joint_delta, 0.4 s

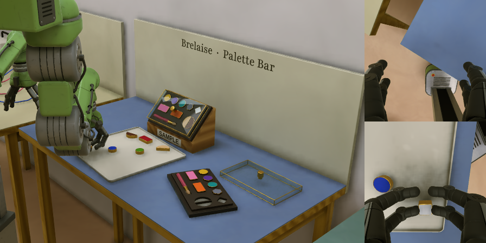R joints -19 -4 47 67 124 142 -2, 489 -61 23, 0 0 -100, -82 58 0, 11, tips 18 -15 129, 18 12 128, -18 17 130, -18 -18 130. L joints 5 12 63 34 54 -140 138, 587 244 107, 0 0 -100, 0 -100 0, 126, tips 18 74 147, 18 -74 147, -18 -74 147, -18 74 147. Torso joints 763. Base. Camera -905 -784 772, 89 25 -38, 27 -96 1

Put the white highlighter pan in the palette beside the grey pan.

R602409616503451563317499t500500500i500500500m500494498r500506498 L500500500500500500500500 B500500500
